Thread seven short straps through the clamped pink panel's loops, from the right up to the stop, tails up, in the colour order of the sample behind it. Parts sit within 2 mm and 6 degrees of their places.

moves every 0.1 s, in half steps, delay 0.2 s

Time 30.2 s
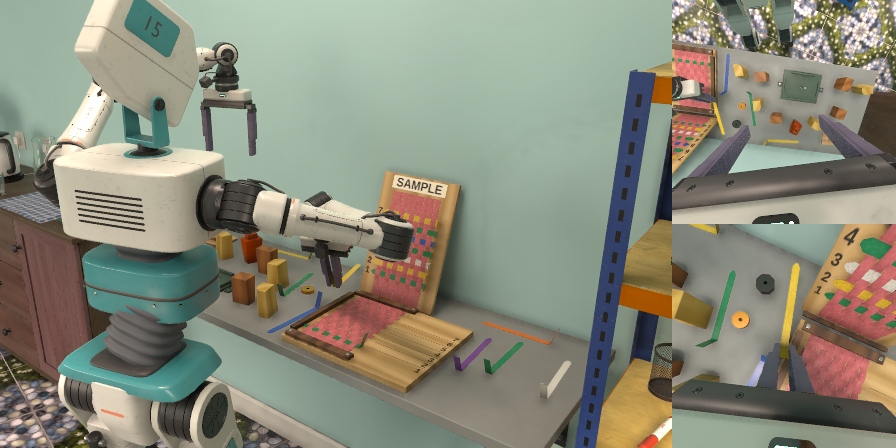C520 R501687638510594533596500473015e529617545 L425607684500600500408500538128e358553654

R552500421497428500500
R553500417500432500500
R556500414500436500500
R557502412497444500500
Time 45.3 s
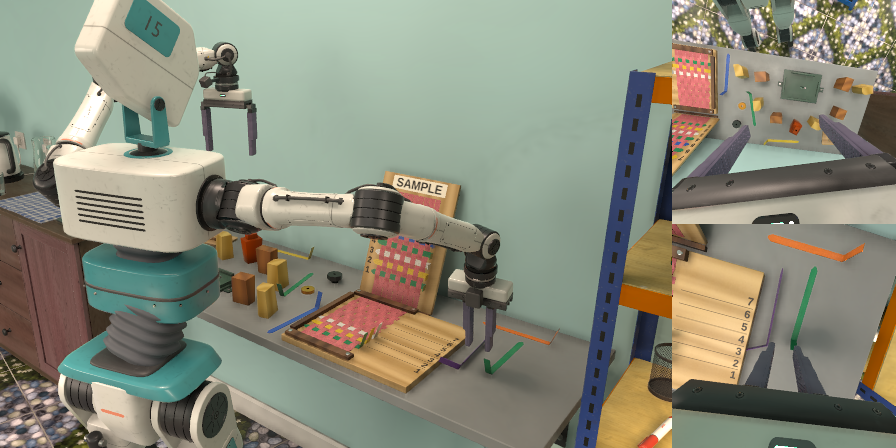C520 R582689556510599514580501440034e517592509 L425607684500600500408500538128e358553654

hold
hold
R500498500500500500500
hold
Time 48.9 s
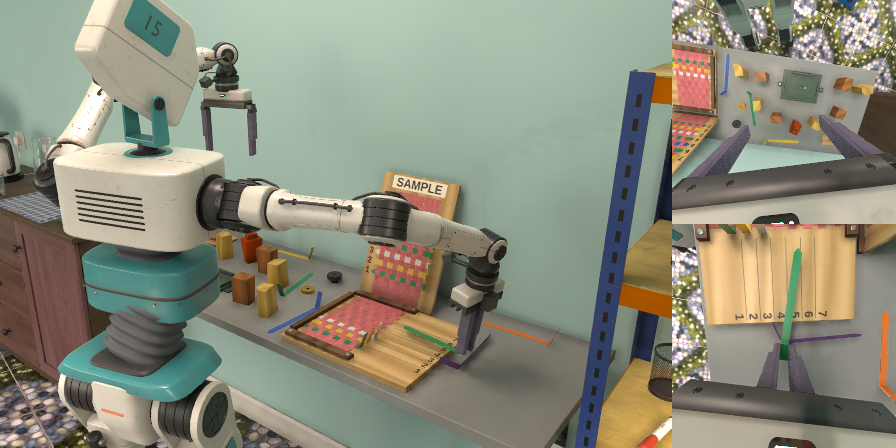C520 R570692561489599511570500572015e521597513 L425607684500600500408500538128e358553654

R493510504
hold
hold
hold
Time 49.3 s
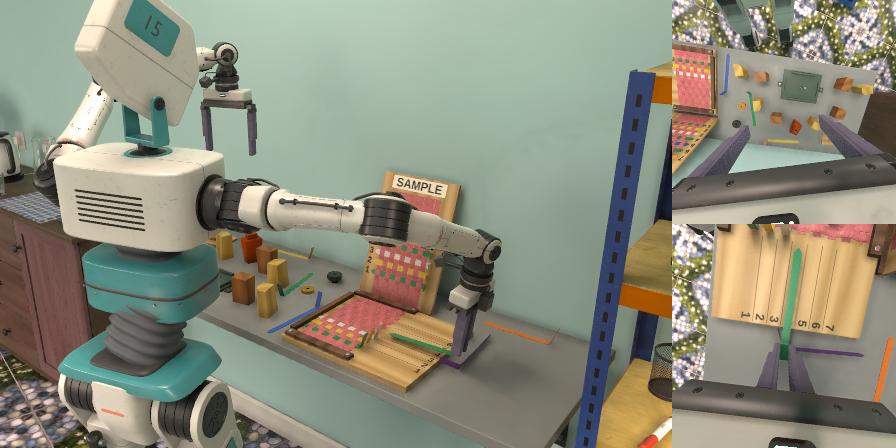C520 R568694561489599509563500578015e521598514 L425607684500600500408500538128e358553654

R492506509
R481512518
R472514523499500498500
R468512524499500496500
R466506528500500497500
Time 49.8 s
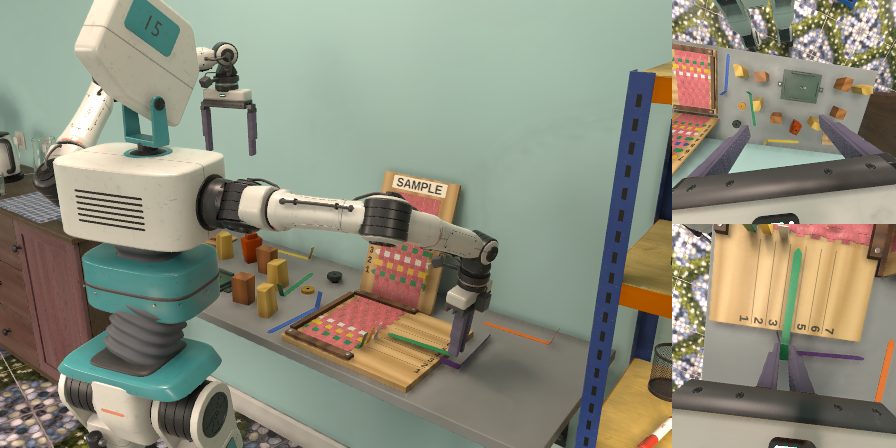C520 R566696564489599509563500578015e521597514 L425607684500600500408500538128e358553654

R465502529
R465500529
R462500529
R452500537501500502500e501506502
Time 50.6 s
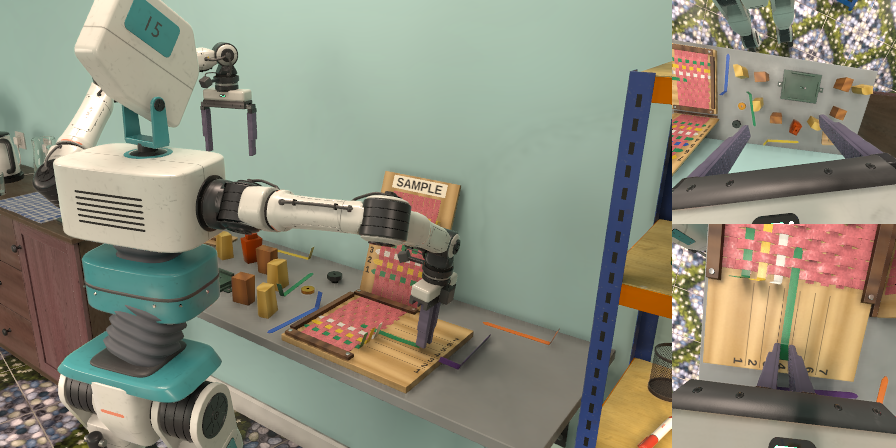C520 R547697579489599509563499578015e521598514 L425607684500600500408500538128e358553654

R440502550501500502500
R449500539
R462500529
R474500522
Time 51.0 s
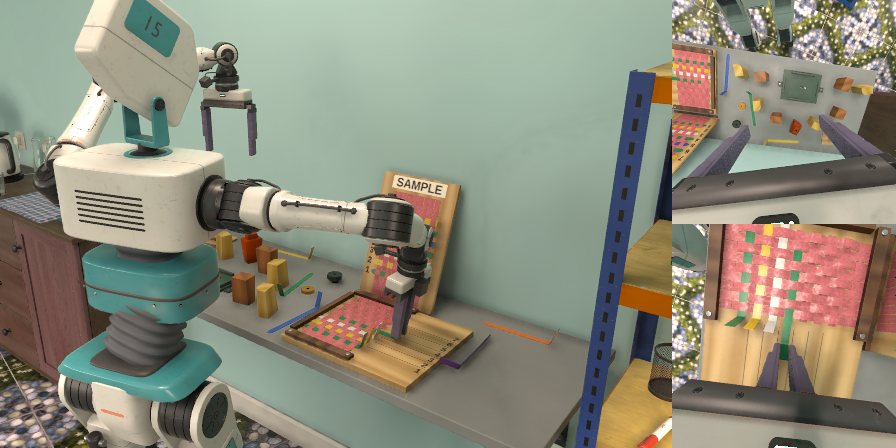C520 R534698590488599510563500578015e523600518 L425607684500600500408500538128e358553654

R483500514
R491500508
hold
hold
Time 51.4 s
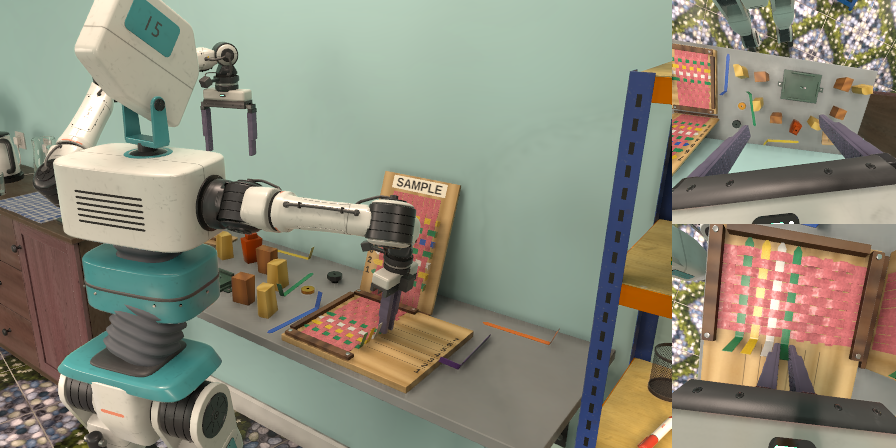C520 R529698594488599510563500578015e524601519 L425607684500600500408500538128e358553654

hold
R497500503501500502510
R497500503501500502506
hold
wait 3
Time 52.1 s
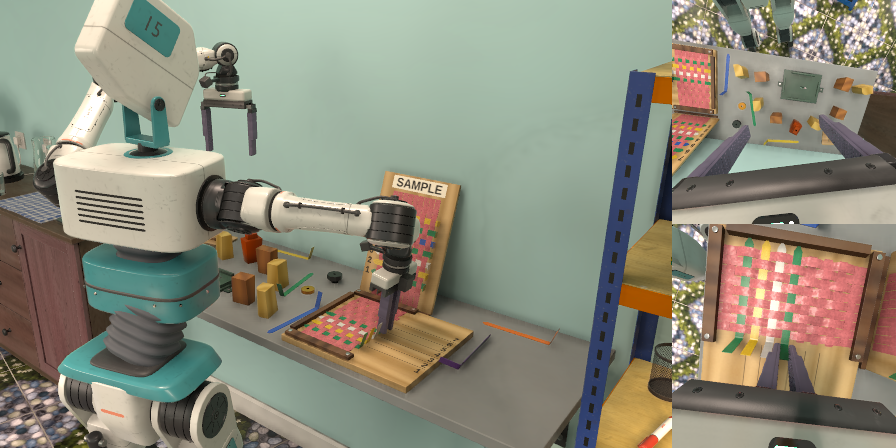C520 R528698594488599510563500578021e524601520 L425607684500600500408500538128e358553654

R502492499
R503476497
R492458509499488498500
R471446531499468496500
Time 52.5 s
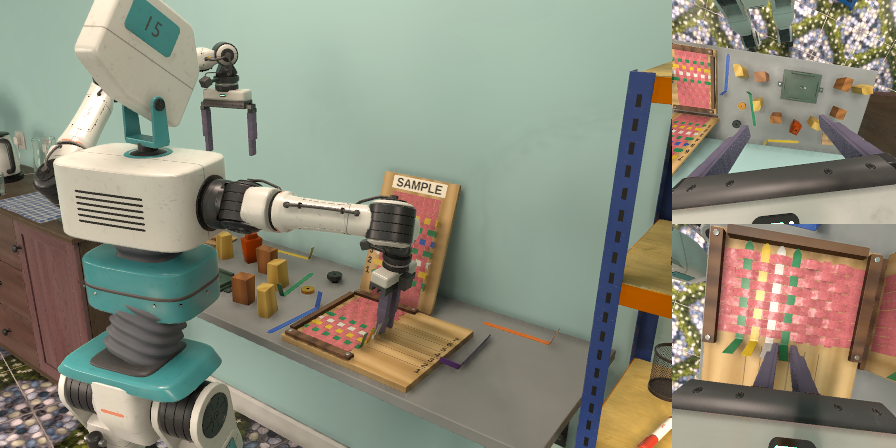C520 R529695594488599510563500578021e524601519 L425607684500600500408500538128e358553654

R455454553499450496500
R441478567497436497500
R435494575497430497513
R432502577497430500500
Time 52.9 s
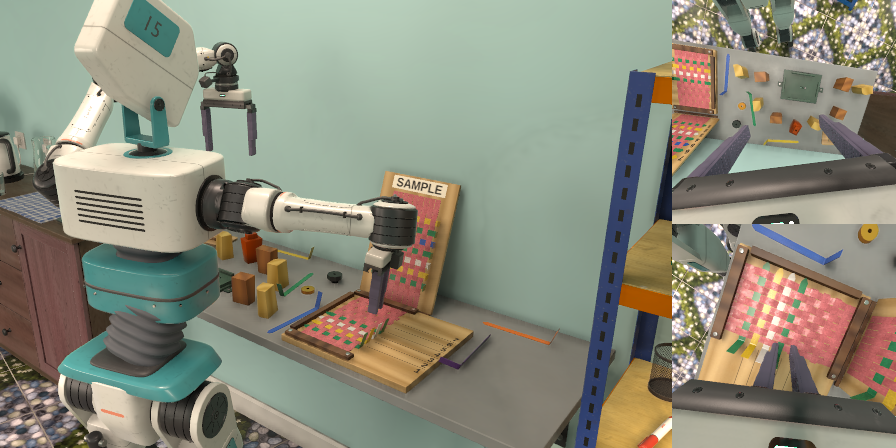C520 R520686604488599505533499594021e527605527 L425607684500600500408500538128e358553654

R432504577497430500500e513538606
R432504574498430501500e504528611
R432502574500430503500
R432504574498430504500
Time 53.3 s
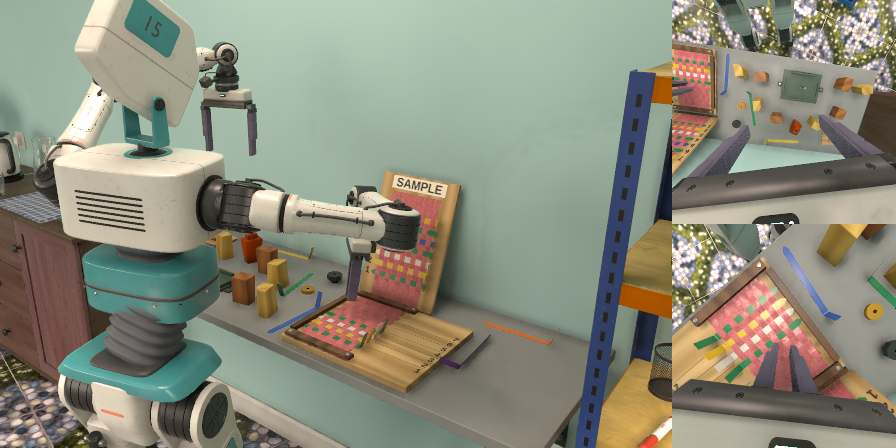C520 R505687621488599496480501598034e530614551 L425607684500600500408500538128e358553653

R435506572498432504500
R441506567499440506500
R457510548499456506500
R478518526500476503500
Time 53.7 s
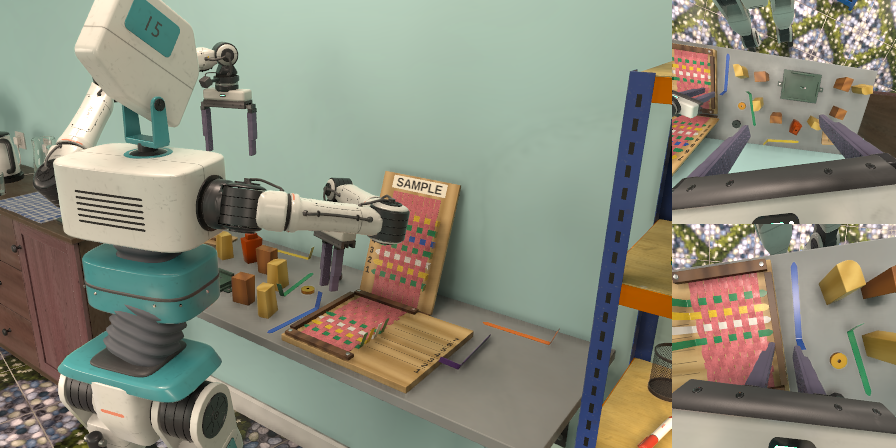C520 R491688637488599488435501576034e525619574 L425607685500600500408500538128e358553653

R490516510501490502500
R497508503
hold
hold
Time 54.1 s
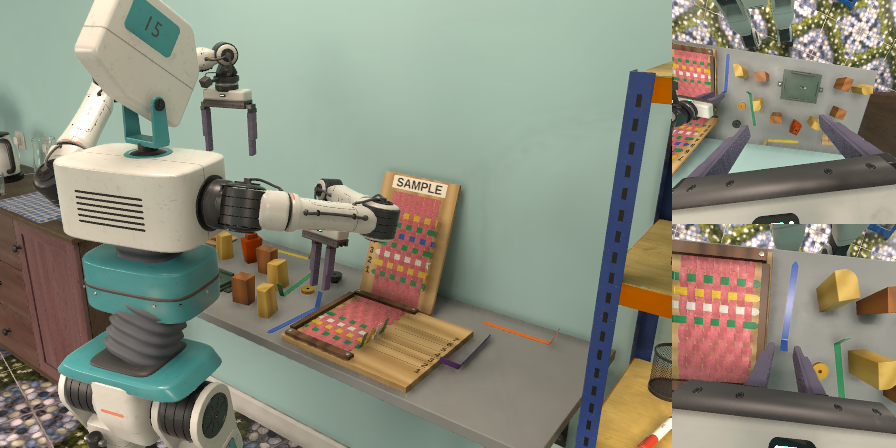C520 R487691640488598487426500567034e523621579 L425607684500600500408500538128e358553653

R499512498
R499526498
R497542497
R497548497
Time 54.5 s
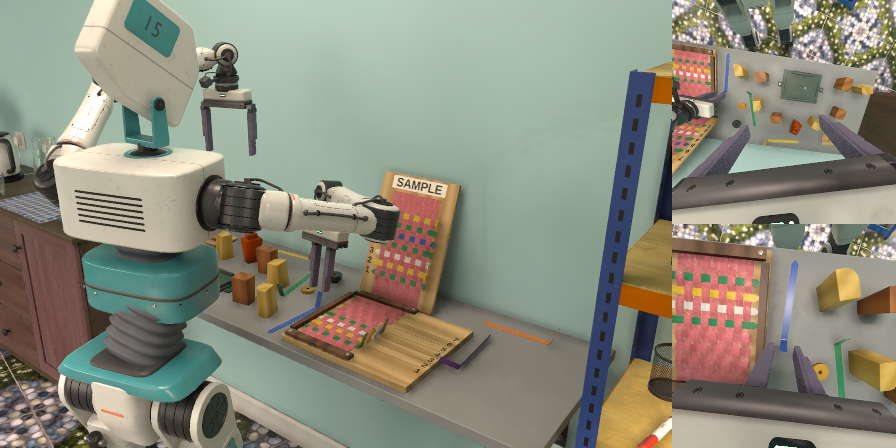C520 R487693640488598487426500568034e522622579 L425607684500600500408500538128e358553654

R496540495
R497524500502500499476
R497514500
R500508500
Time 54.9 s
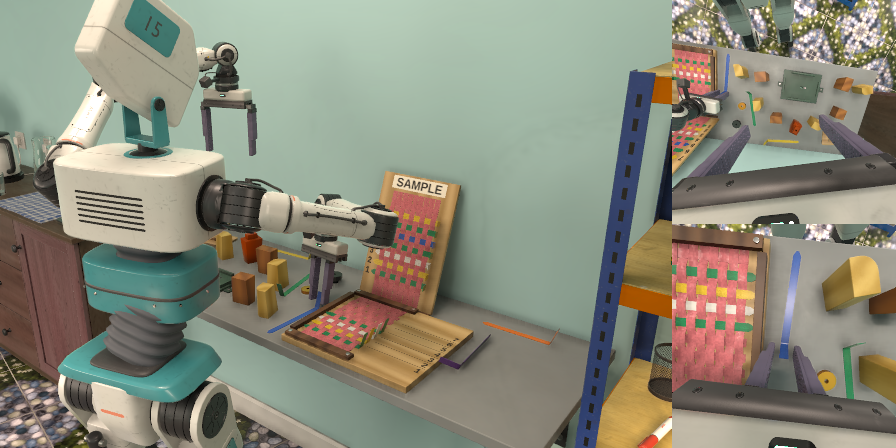C520 R487702639488598487426500568034e522625579 L425607684500600500408500538128e358553654

hold
hold
R500500500
hold
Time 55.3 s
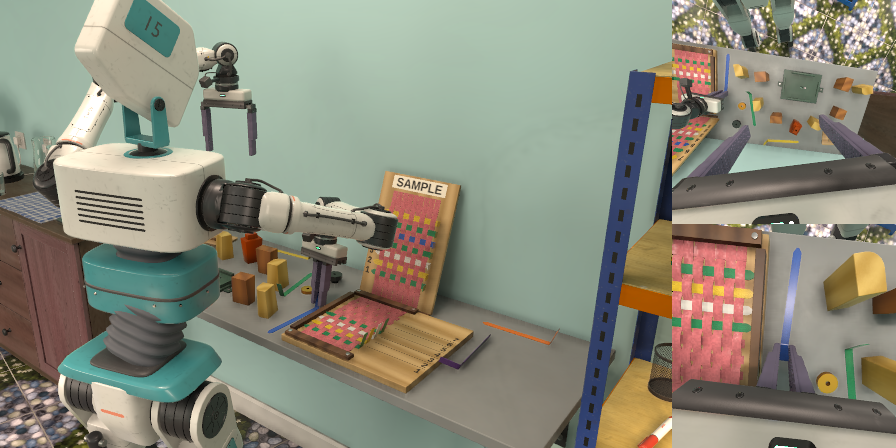C520 R487703639489599487426500568015e521625579 L425607684500600500408500538128e358553654

R500500500500500500495
R500500500500500500504
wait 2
R500482500
R502460499
R508432494500504500500
R516414484498508501500
R539418468498518501500
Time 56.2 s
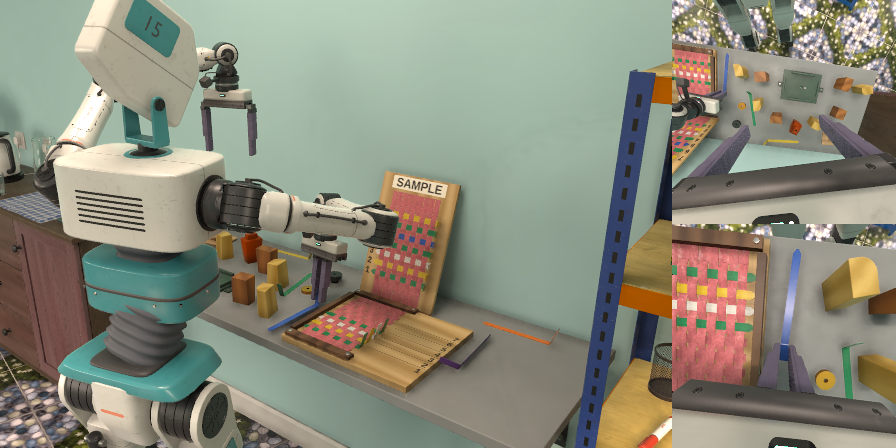C520 R487697639489599488427500568015e523622577 L425607685500600500408500538128e358553654

R559436452497528500500
R570460440497536500500
R573478437500538500500
R576490438500536500500
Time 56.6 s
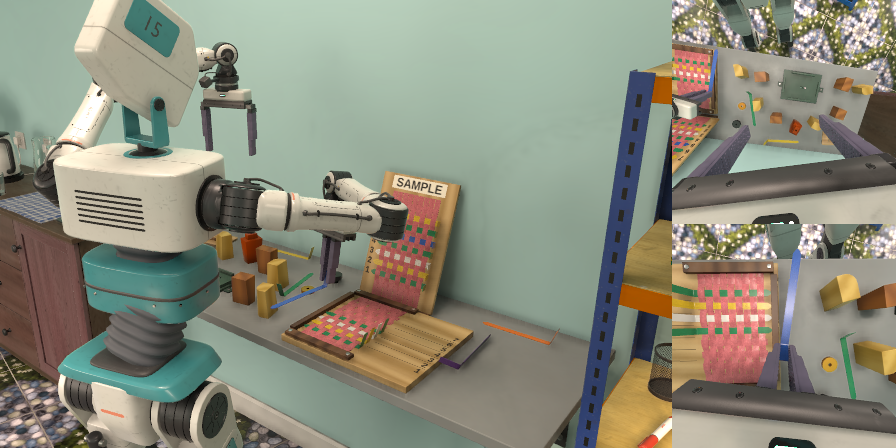C520 R496681631487599489439500579015e528615564 L425607684500600500408500538128e358553654

R576496438499536498500
R576500438497538500500
R576502438499538498500
R576500438499536498500
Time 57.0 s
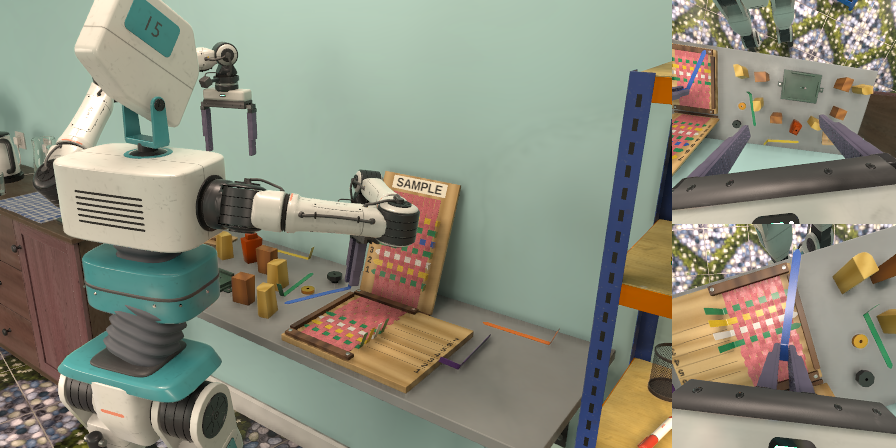C520 R513679617484599493464500593015e530611545 L425607684500600500408500538128e358553654

R576500438499536498500
R576500438499538498500
R576500438500538497500
R576500438500536497500
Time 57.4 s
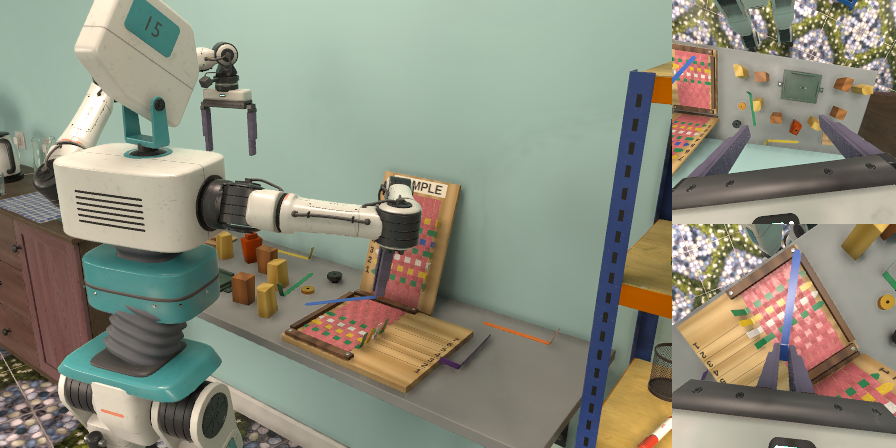C520 R529679603484599497491501600015e528606530 L425607684500600500408500538128e358553654

R576500438500536500500
R577500439500538500500
R576502438499538498500
R576504438500536497500
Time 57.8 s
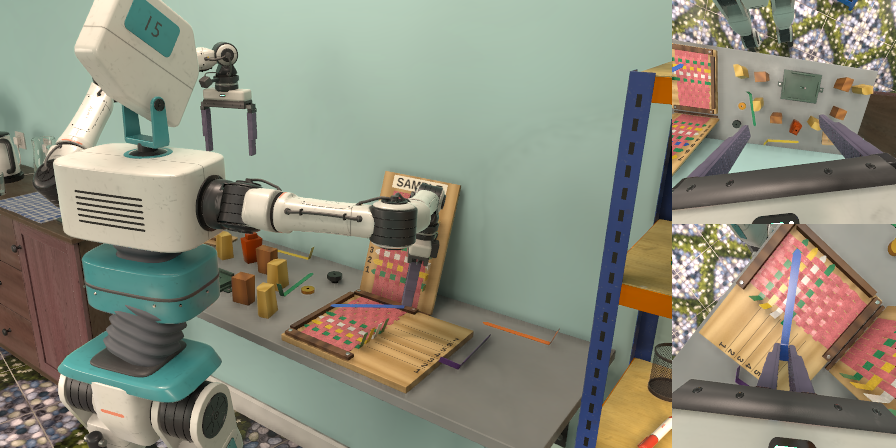C520 R546679590484599502520501598015e524601520 L425607684500600500408500538128e358553654

R576506438500536497500
R576514438499538498500e495500488
R571528441499536498500e500508497
R555548457500528497500
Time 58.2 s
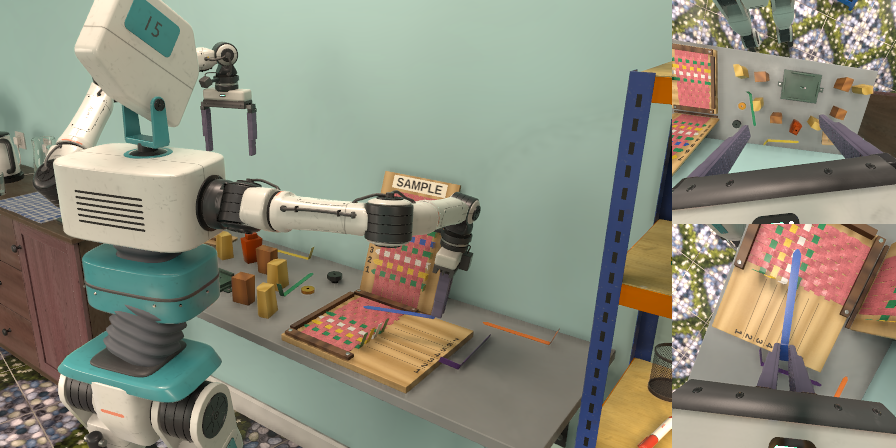C520 R563680576486599507546501589015e522599517 L425607684500600500408500538128e358553654

R535562471500520497500
R515554487
R503536497
R498518501
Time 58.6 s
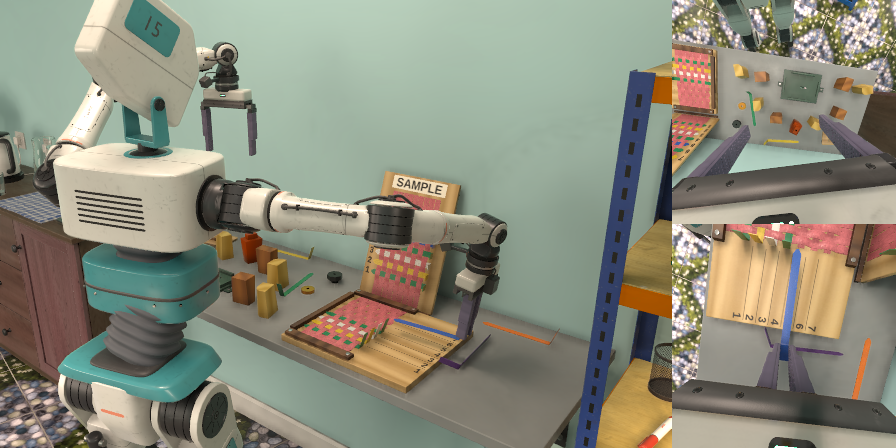C520 R573691567488599509563500578015e524601519 L425607684500600500408500538128e358553654

R498506501500500500500
hold
hold
R489504509
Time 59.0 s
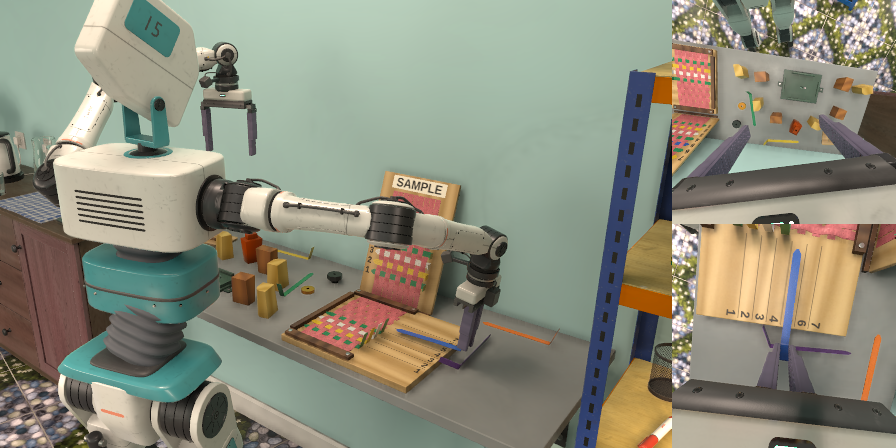C520 R573694567489599509563500578015e524602519 L425607684500600500408500538128e358553654

R480510517499502498500
R472514523
R468512527499500498500
R466506528
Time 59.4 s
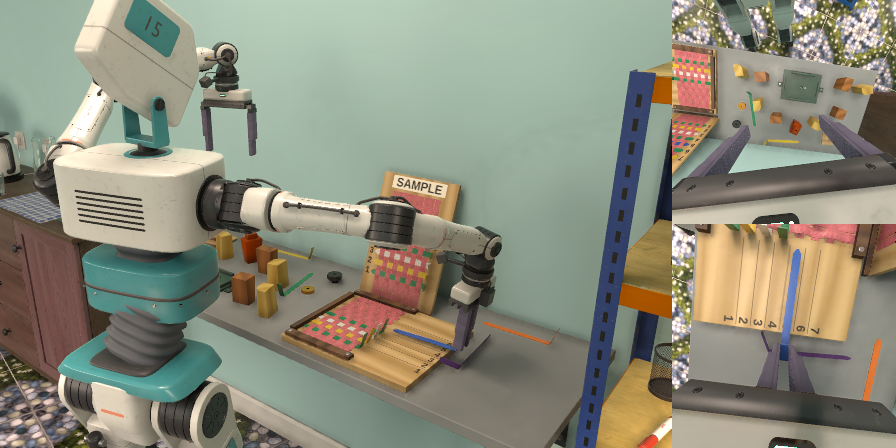C520 R569696570490599509564500577015e524601519 L425607684500600500408500538128e358553654

R463502528
R463500528
R463500531
R454500538
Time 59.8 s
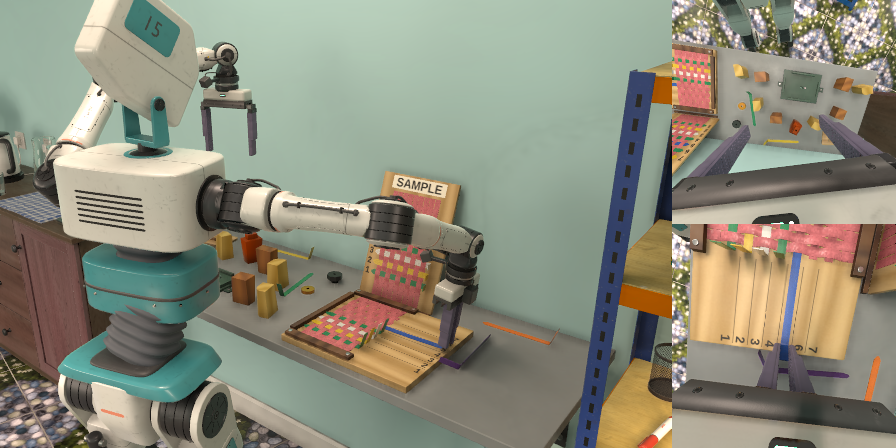C520 R561697577490599508563500577015e523601518 L425607684500600500408500538128e358553654

R444502546503500503500
R437502549
R434502552501500504500
R434502552
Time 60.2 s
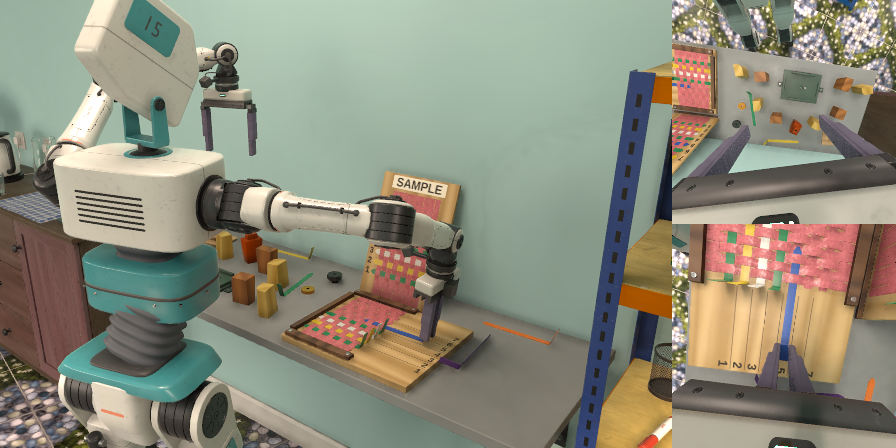C520 R550697586489599509563500577015e524601519 L425607684500600500408500538128e358553654

R438502551501500502500
R449500542
R462500529
R474500522
